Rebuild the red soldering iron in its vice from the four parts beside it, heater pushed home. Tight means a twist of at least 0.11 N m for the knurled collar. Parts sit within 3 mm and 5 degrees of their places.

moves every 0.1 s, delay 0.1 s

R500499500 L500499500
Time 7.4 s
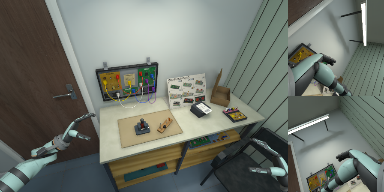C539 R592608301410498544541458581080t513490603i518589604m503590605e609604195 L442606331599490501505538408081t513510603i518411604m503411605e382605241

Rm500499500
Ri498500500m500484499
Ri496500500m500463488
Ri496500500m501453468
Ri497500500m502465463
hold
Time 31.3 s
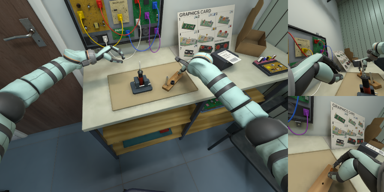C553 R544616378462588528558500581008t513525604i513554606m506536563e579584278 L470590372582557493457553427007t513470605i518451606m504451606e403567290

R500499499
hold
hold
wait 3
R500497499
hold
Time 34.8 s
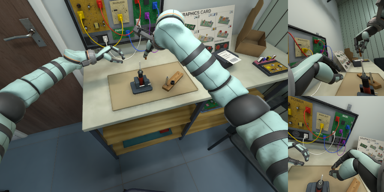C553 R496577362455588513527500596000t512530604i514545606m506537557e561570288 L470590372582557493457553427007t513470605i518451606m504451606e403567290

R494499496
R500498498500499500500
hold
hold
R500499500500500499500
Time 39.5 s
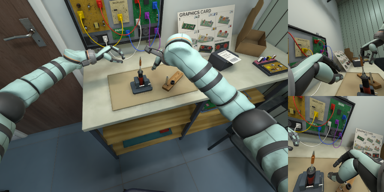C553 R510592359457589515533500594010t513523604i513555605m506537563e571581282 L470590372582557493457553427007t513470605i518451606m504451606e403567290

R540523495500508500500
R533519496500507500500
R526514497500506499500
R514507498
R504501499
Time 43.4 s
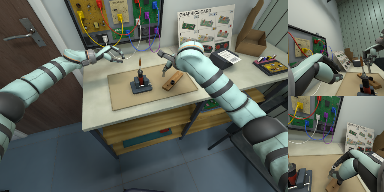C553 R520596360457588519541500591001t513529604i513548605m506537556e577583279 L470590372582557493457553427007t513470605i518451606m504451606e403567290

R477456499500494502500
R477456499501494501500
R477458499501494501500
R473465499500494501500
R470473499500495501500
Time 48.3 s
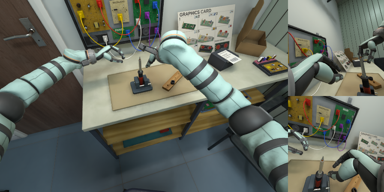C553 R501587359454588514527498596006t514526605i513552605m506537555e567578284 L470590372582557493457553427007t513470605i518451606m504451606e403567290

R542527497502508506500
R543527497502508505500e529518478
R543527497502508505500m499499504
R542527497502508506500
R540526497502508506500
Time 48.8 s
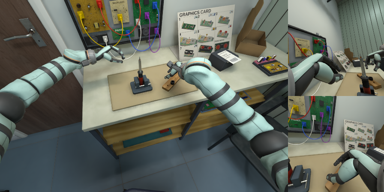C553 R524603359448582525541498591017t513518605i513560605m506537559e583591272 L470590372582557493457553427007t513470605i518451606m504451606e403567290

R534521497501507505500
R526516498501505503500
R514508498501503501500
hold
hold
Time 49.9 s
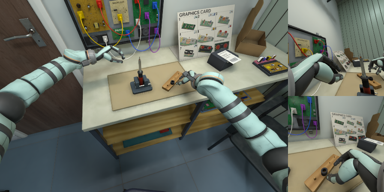C553 R540613359445577533551500586017t513518605i513560605m505536562e591597262 L470590372582557493457553427007t513470605i518451606m504451606e403567290

hold
R491505504
R483511508
R485513507
R491512504
R496507501
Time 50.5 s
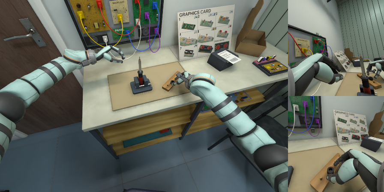C553 R535617361445577533551500586017t513518605i513560605m505536562e586598264 L470590372582557493457553427007t513470605i518451606m504451606e403567290

hold
hold
hold
Rt500504500i500498500
Rt500506500i500496500
Ri500496500
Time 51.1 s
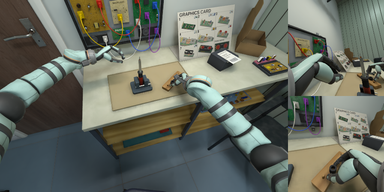C553 R533620362445577533551500586015t513520605i513560605m505536562e584598264 L470590372582557493457553427007t513470605i518451606m504451606e403567290

Rt500505500i500495500
Rt500504500i500495500
Rt500505500i500495500
Rt500502499i500498499
Rt500506498i501494498m500500499
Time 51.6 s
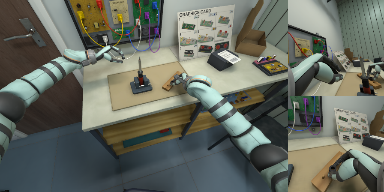C553 R533620362445577533551500586008t513525605i513555606m505536562e584598264 L470590372582557493457553427007t513470605i518451606m504451606e403567290

R501497499t500508497i501492497m500500497
R501490499i501493498e503494505
R499481499500498501500t500508498i500493498m500500497
R494473500500492501500m500500497
R487467500500487500500i501493498
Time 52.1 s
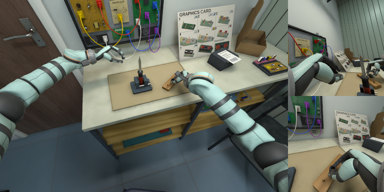C553 R533615362444576531549500587007t513526604i513554605m505536559e586596265 L470590372582557493457553427007t513470605i518451606m504451606e403567290

R481464499501484500500m500500497
R477464499501483501500
R475464499500482501500
R474464500500482501500m500500498
R474464500501483501500
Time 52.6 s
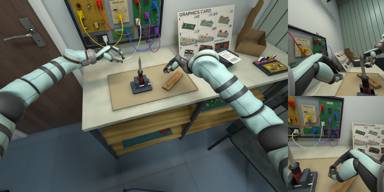C553 R520596362436576513519500598007t513526604i513554605m505536555e587586274 L470590372582557493457553427007t513470605i518451606m504451606e403567290

R475465499501483501500
R474465499500482501500t501508498m500501499
R472466499500482501500
R469471499501483501500
R467478498501484501500
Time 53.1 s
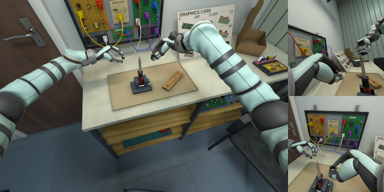C553 R505578361434575491485499599007t513526604i513554605m505537553e579572284 L470590372582557493457553427007t513470605i518451606m504451606e403567290

R470488498501487501500
R476497498501490501500
R487500498
R497499498500499500500
hold
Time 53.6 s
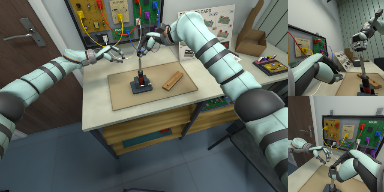C553 R493574361436574480467498595007t513526604i513554605m505537553e567567288 L470590372582557493457553427007t513470605i518451606m504451606e403567289

hold
hold
R501498499
R501501499502500502500
R500507498506500505500
R500510497509500506500
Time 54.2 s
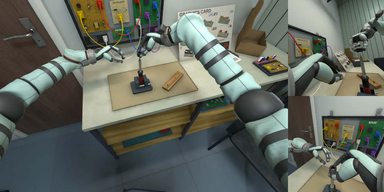C553 R492575361435574481467495594007t513526604i513554605m505537553e567567288 L470590372582557493457553427007t513470605i518451606m504451606e403567290

R501510497511500505500
R501508497509500504500
R500507498
R500506499
R500504500
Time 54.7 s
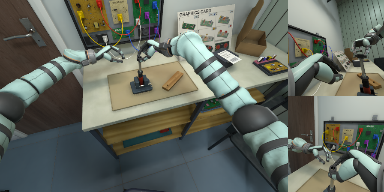C553 R492581361430571491468480593007t513526604i513554605m505537553e569577284 L470590372582557493457553427007t513470605i518451606m504451606e403567290

R500503500
R500501499499500499500
R501500499497500499500
R501500500495500498500
R500500500494500498500
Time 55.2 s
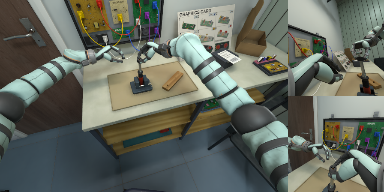C553 R492583361431572489468484593007t513526604i513554605m505537553e568577284 L470590372582557493457553427007t513470605i518451606m504451606e403567290

R500499500493500498500
R500500500493500497500
R501502499492500497500
R501501498494500498500
R501499498497500499500
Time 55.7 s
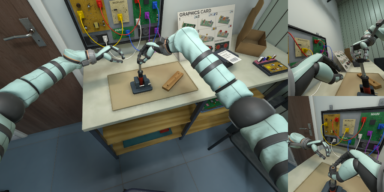C553 R492584362434572478467499594007t513526604i513554605m505537553e565572287 L470590372582557493457553427007t513470605i518451606m504451606e403567290

hold
hold
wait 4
R502501498
R502504498499500500500
R501507498
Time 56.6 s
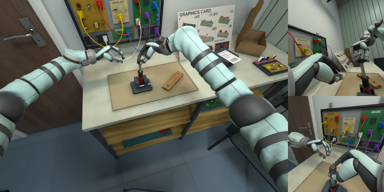C553 R492585361435572477467500594007t513526604i513554605m505537553e565572287 L470590372582557493457553427007t513470605i518451606m504451606e403567290

R500509498
R501510498
R501511498
R501511498
R501509498
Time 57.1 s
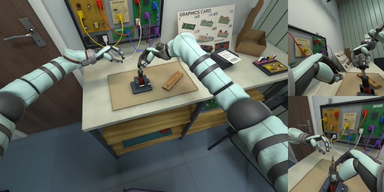C553 R492590361435572476467501594007t513526604i513554605m505537553e564574286 L470590372582557493457553427007t513470605i518451606m503451606e403567290

R501506498
R501505498
R501503498
R501502498500501500500
R501500498500508500500
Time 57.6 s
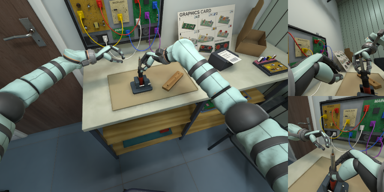C553 R492596361435572476467501594007t513526604i513554605m505537553e564577285 L470590372582557493457553427007t513470605i518451606m504451606e403567290

R501500497500516500500
R502499497501519500500
R501499497500519500500
R501500497500519500500
R501500497500518500500
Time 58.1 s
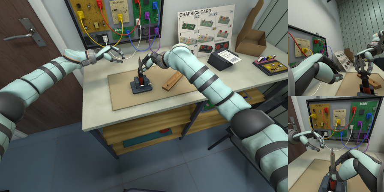C553 R492596361431572495493501600007t514526604i513554605m505537553e569581283 L470590372582557493457553427007t513470605i518451606m504451606e403567290

R501499497500511500500
R500499498500504500500
hold
R501499499
Rt500506498i500495499
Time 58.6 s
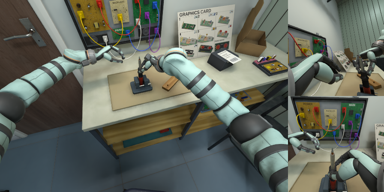C553 R492596361431572507510501599007t514526604i513554605m505537553e569584281 L470590372582557493457553427007t513470605i518451606m504451606e403567290

R501499499500501499500t500502500i500498500
R501498499501501497500t500499500i500501500
R499498499t500499500i500501500
R498498499500499499500t500498500i500502500
R495498499
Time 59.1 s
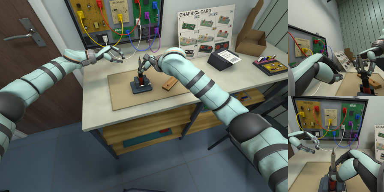C553 R492596361433574507511500599010t514524605i513556605m505537553e568583281 L470590372582557493457553427007t513470605i518451606m504451606e403567290

R493497498
R494498492t499498500m500499503
R497498487m500500505
R503498493t499498500m500500505
R508498501m500500504
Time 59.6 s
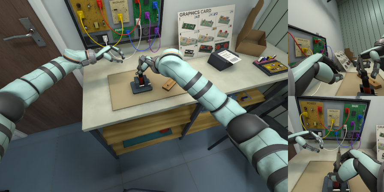C553 R489596358434575507511500599013t514522605i513559605m505537556e567584281 L470590372582557493457553427007t513470605i518451606m504451606e403567290

R512498501
R514498498i500496499
R512498494i500494499m500500501
R509498493i500493499
R506498507i500493499
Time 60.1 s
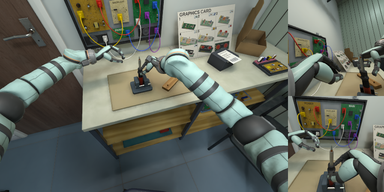C553 R494596358434575507510500599015t513521605i513560606m505537560e571584280 L470590372582557493457553427007t513470605i518451606m504451606e403567289

R503499520i500494499
R498499513i500499500m500500501
R494499500i500502501m500500502
R491498496i500503501
R489498499i500502500m500500501
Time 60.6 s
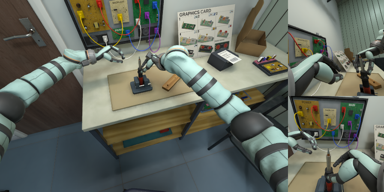C553 R494596362434574507510500599014t512519605i513556605m505536561e569582282 L470590372582557493457553427007t513470605i518451606m504451606e403567290

R490498503t502502500
R493499504
R495499491t501505499
R498498477
R504498484t500502499
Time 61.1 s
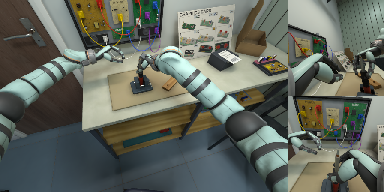C553 R489596360434575507510500599013t513521605i513557605m505536562e566582282 L470590372582557493457553427007t513470605i518451606m503451606e403567290

R508498497t500499500
R511499501t499499500
R513499498i499496499
R512498494i499495499
R509498493i500494499
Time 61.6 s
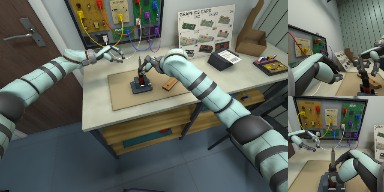C553 R494596358434574507511500599015t513521604i512561606m505536562e570585280 L470590372582557493457553427007t513470605i518451606m504451606e403567289

R506498507i501494499
R503499521i501495500
R498499514i500499500
R494499500i500502500m500500501e496496503
R491498495i500502500
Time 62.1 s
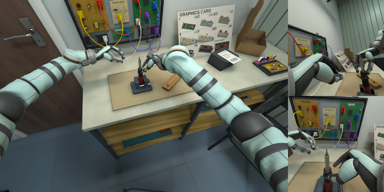C553 R495596363434575507510500599013t511520604i513556605m505536562e569583281 L470590372582557493457553427007t513470605i518451606m504451606e403567290

R489498498
R489498503t503501500
R492499504t503502500
R495499491t503504500
R498498477t501505500
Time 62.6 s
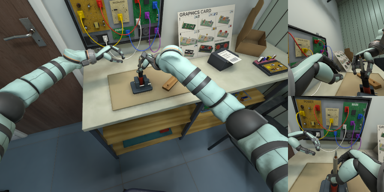C553 R490596363434575507510500599015t513519604i513557605m505536563e566581283 L470590372582557493457553427007t513470605i518451606m504451606e403567290

R504498484t500502500
R508498497t499500500
R511498501
R513498499t499499500i499495499
R512498494
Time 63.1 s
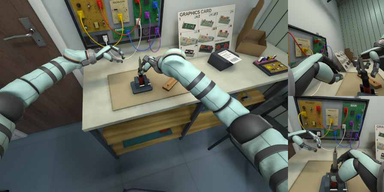C553 R492596359434575507510500599015t513521604i513562606m505536563e569584280 L470590372582557493457553427007t513470605i518451606m504451606e403567289

R509498491i500494499
R504498493i501494499
Ri501494500
hold
hold
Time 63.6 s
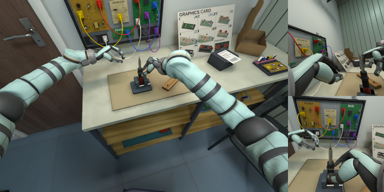C553 R495596357434575507511500599014t513521604i512559605m505536562e572585279 L469590372582557493457553427007t513470605i518451606m504451606e403567290

R501499512
R501499523
R498498515i500500499
R494498500i500503500
R491498496
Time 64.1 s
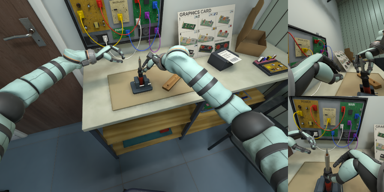C553 R495596363434575507510500599013t511519605i513554605m505536562e570582281 L470590372582557493457553427007t513470605i518451606m504451606e403567290

R489498499
R490498503t502502500
R493499504
R495499491t502504499
R498498477t501505499
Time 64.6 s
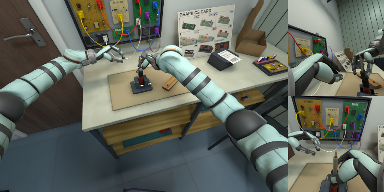C553 R490596363434575507510500599015t513519605i513557605m505536563e565581283 L470590372582557493457553427007t513470605i518451606m504451606e403567290

R504498484t500502500
R508498497t499500500
R511498501
R513498498
R512498494t500499500i500495499
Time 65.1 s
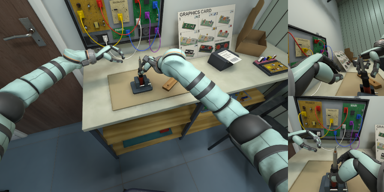C553 R492596359434575507510500599015t513521604i513562606m505536563e569584280 L470590372582557493457553427007t513470605i518451606m504451606e403567289

R509498493i500494499
R506498507i500493498
R503499521i500494499
R498499514i500499500
R494499500i500502501
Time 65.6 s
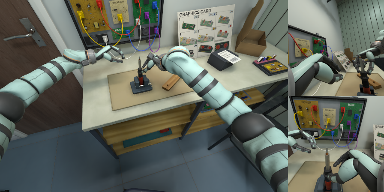C553 R495596363434574507510500599013t513520604i513555605m505536562e570583281 L470590372582557493457553427007t513470605i518451606m503451606e403567290

R491498496
R489498498
R490498503t502502500
R492499504t502504500
R495499490e501501499
